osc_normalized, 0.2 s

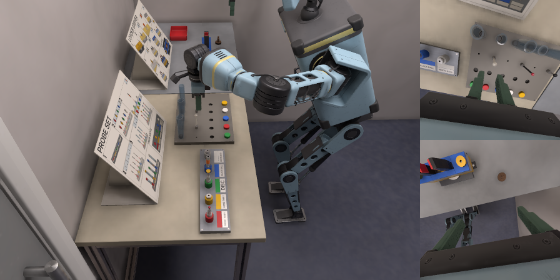R 380 -441 218, 0 0 -100, 0 -100 0, 110. L 544 237 134, 0 0 -100, 2 -100 0, 25. Base. Camera 516 1237 935, -1 -71 -70, -100 2 0

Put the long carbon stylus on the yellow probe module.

[0.000, 0.000, 0.000, 0.000, 0.000, 0.000, -1.00, 0.033, -0.293, -0.021, -0.009, 0.002, -0.013, 0.55, 0.000, 0.000, 0.000]
